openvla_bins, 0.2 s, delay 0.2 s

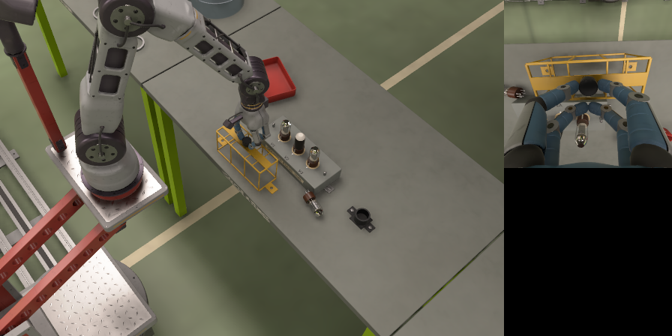R -1 -86 1582, -1 55 83, -64 -65 42, 25, tips 18 -20 146, 18 22 147, -18 7 142, -18 -7 142. Base. Camera 1388, 2 -56 -83

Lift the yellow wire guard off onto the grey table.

150 126 120 145 137 186 84 128 121 129 128 134 128 128 141 131 128 115 131 128 128 128
